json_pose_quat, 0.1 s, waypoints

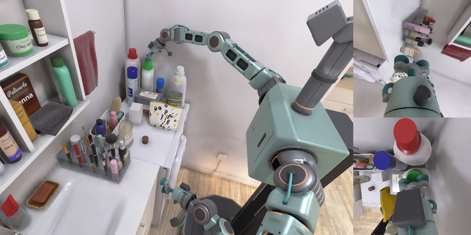R 763 -533 1168, 55 14 -82, 22 -98 -2, 40. L 438 199 1017, 87 -42 -26, 24 -11 97, 40. Camera 386 598 1736, 9 -75 -66, -97 -23 13
{"right": {"position": [0.763, -0.533, 1.168], "rotation": [0.042, -0.949, -0.103, -0.295], "gripper": 0.040}, "left": {"position": [0.438, 0.199, 1.017], "rotation": [0.516, 0.670, 0.426, 0.323], "gripper": 0.040}}

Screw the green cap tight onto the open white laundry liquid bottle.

{"right": {"position": [0.766, -0.534, 1.170], "rotation": [0.046, -0.949, -0.096, -0.295]}, "left": {"rotation": [0.518, 0.668, 0.423, 0.326]}}
